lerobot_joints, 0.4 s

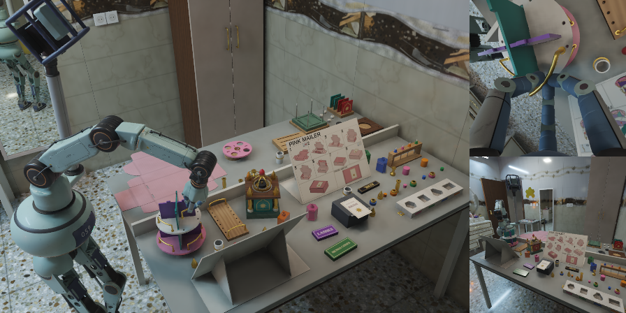R joints -2 48 57 8 89 23, 562 53 231, -34 13 -93, 86 -36 -36, 3, tips 0 -13 147, 6 5 146, -7 5 145. Torso joints 308. Base. Camera 1098 -1049 1271, -25 79 -56, 96 28 -4
{"j1.pos": -1.7, "j2.pos": 47.7, "j3.pos": 57.4, "j4.pos": 8.2, "j5.pos": 89.2, "j6.pos": 22.9, "grip.pos": 2, "thumb_x.pos": 0.0, "thumb_y.pos": -12.6, "thumb_z.pos": 146.8, "index_x.pos": 5.7, "index_y.pos": 4.7, "index_z.pos": 146.0, "middle_x.pos": -6.5, "middle_y.pos": 4.8, "middle_z.pos": 145.5, "t1.pos": 308.1, "forward.pos": 0.0, "left.pos": 0.0, "turn_left.pos": 0.0}

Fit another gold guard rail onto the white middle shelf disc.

{"j1.pos": -1.6, "j2.pos": 50.6, "j3.pos": 59.9, "j4.pos": 8.4, "j5.pos": 83.9, "j6.pos": 21.8, "grip.pos": 0, "thumb_x.pos": 0.0, "thumb_y.pos": -3.5, "thumb_z.pos": 142.6, "index_x.pos": -3.2, "index_y.pos": -2.0, "index_z.pos": 139.9, "middle_x.pos": 2.1, "middle_y.pos": -1.4, "middle_z.pos": 140.3, "t1.pos": 308.1, "forward.pos": 0.0, "left.pos": 0.0, "turn_left.pos": 0.0}
